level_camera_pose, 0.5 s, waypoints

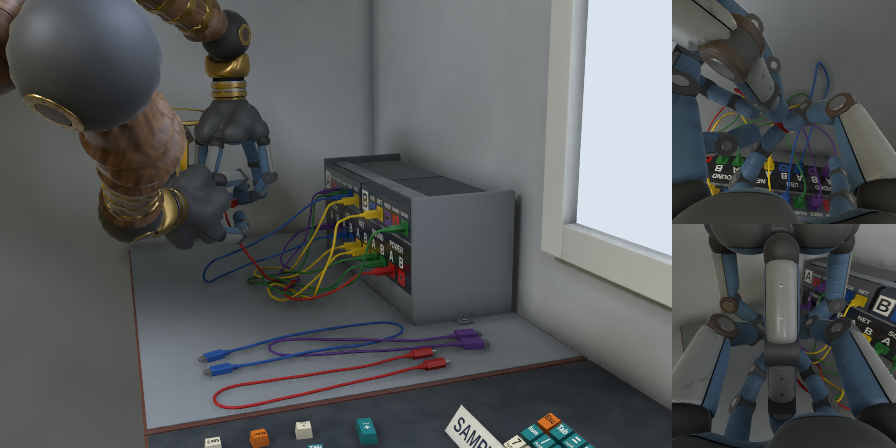R -190 239 1164, 29 17 94, 64 70 -32, 38, tips 0 -29 179, 27 0 179, 0 28 179, -28 0 179. L -180 246 1202, 0 100 0, -96 0 29, 5, tips 0 12 162, 116 0 177, 0 -13 162, -116 0 177. Base. Camera 1209, -1 23 97, 100 3 0
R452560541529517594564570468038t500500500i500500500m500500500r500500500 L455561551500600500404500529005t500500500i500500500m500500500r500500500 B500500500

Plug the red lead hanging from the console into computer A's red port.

R453561542529517594564570468017t500512499i489500499m500490499r511500499 L455561551500600500404500529000t500494495i500500499m501509493
